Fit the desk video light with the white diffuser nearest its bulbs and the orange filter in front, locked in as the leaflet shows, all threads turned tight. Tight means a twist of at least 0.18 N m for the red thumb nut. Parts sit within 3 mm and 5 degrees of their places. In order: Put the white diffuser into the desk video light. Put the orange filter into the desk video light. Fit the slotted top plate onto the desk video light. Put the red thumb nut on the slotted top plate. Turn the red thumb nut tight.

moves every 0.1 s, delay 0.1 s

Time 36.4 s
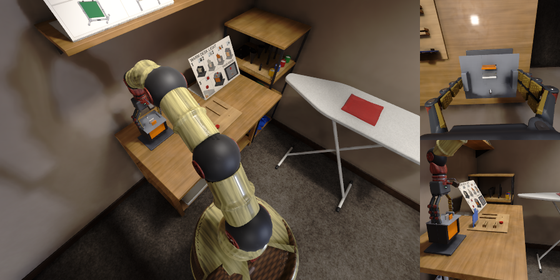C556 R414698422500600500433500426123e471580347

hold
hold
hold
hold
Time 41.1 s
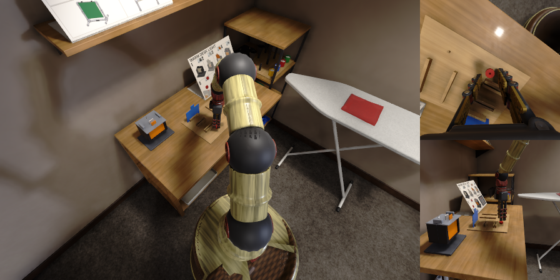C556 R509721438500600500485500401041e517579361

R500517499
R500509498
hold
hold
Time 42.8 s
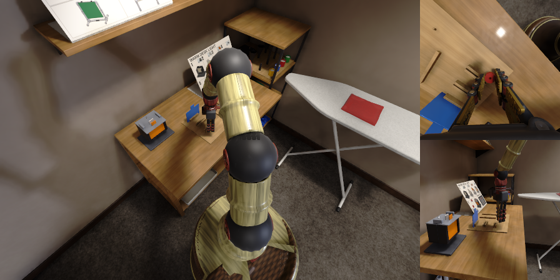C556 R496715423500600501508501400025e510570352

R447471469498469500500
R444471474498468501500
R442470481499467501500
R441470486499467501500
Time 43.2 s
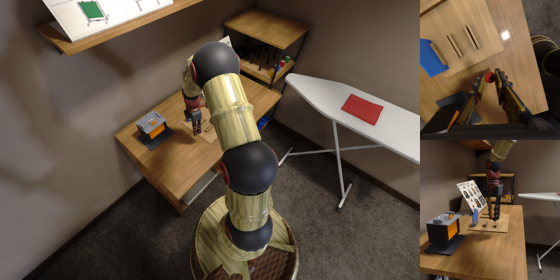C556 R475704411501600500550500413025e501561341

R439470493499467501500
R438471499499467501500
R438472506500467501500
R440473512500467501500
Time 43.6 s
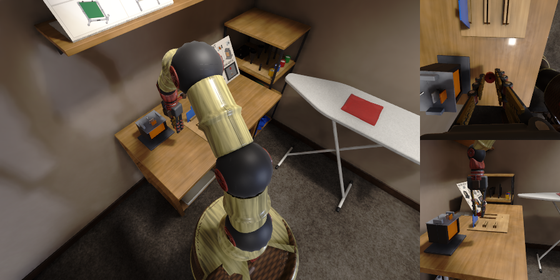C556 R450692407500600500584500446025e491558335

R441475518500468501500
R443476524500470501500
R447480528500473501500
R452483529500475501500
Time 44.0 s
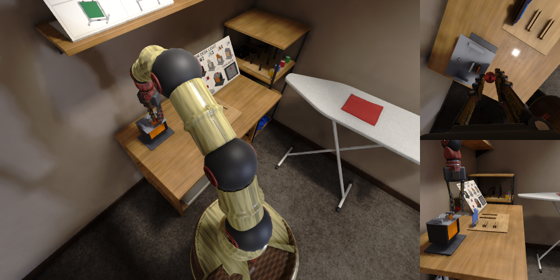C556 R426682414501600500599499488025e480564338

R463488526500480501500
R474493521501486501500
R488502513501493501500
R497507505
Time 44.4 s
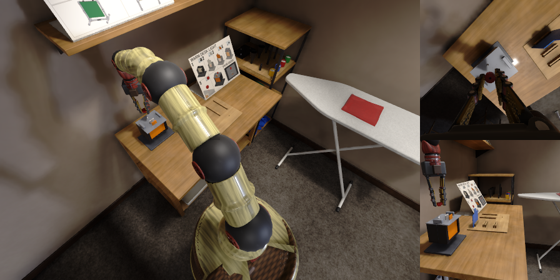C556 R409677424501600499598499518025e471576345

R501506501
hold
R502499499
hold
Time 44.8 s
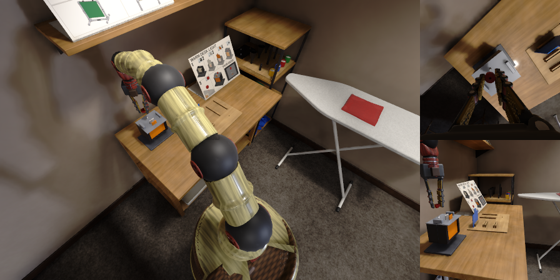C556 R408680426500600500598500520025e470578346

hold
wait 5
R503498500
hold
hold
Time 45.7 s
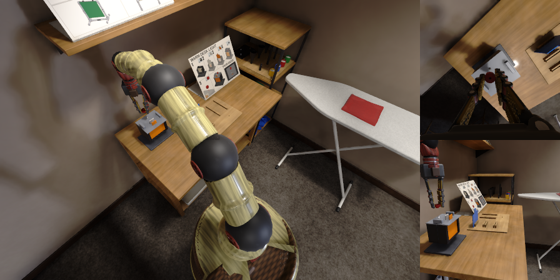C556 R408680426500600500598500520025e470578346

hold
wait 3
R501508501
R500518502
R500525502
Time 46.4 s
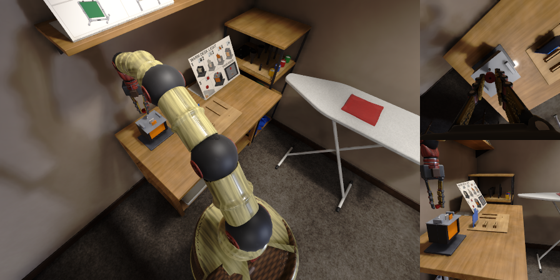C556 R408682426500600500598500520025e470578347

R500521501
R502515499
R502509498
R502506499
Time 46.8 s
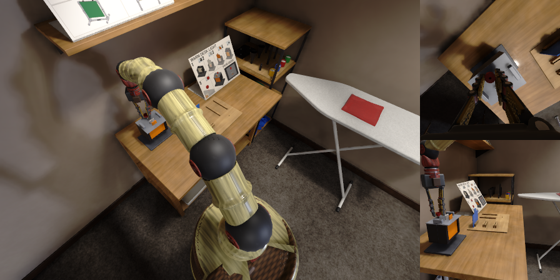C556 R408691426501600500598499520025e469583348

R501506499
hold
hold
R501500499500522500500
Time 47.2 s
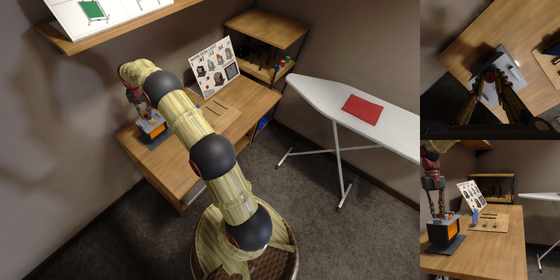C556 R408693427500600500598500520025e468584349

R501500499500543500500
R501500499500554500500
R502500499500555500500
R502500499500555500500
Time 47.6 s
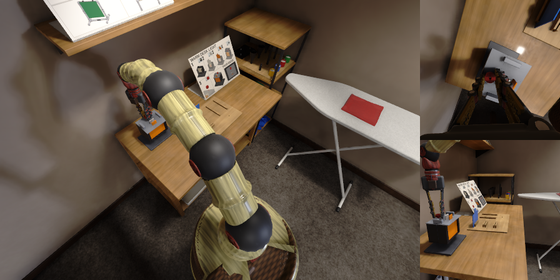C556 R408693427500600500593500462025e468584349

R502500499500555500500
R502500499501555500500
R502500498501555500500
R502500498500555500500
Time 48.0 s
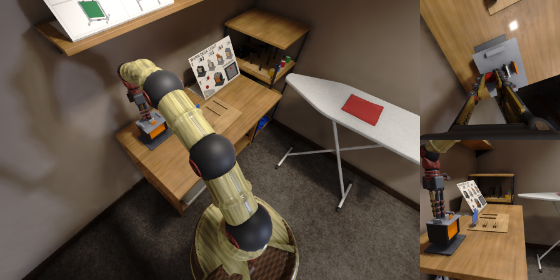C556 R408693427500600500539500408025e468584349

R502500498500555500500
R502500498500555500500
R502500497500555500500
R502500497500556500500
